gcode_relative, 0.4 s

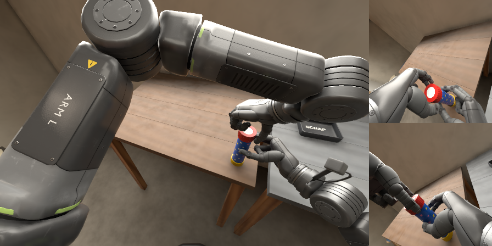R 472 -13 100, 1 98 -21, 100 -1 2, 32, tips 16 23 124, 24 70 125, 6 70 125, -10 43 56, -22 42 51. L 471 -6 161, 0 1 -100, -57 -82 -1, 52, tips 15 -13 124, 24 -80 125, 6 -80 125, -10 -40 66, -21 -39 59. Base. Head 23 36. Camera 158 33 483, 63 31 -71, 38 -92 -7

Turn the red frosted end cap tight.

T1 G91 G1 X0.3 Y0.0 Z-0.2 A0.0 B0.0 C0.0 S17.7
T2 G91 G1 X0.3 Y0.5 Z-0.5 A-0.5 B-0.7 C39.1 S45.0
T2 M100 (thumb) 0.1 -4.9 0.0
T2 M100 (index) -1.0 5.2 0.0
T2 M100 (middle) 0.0 5.0 0.1
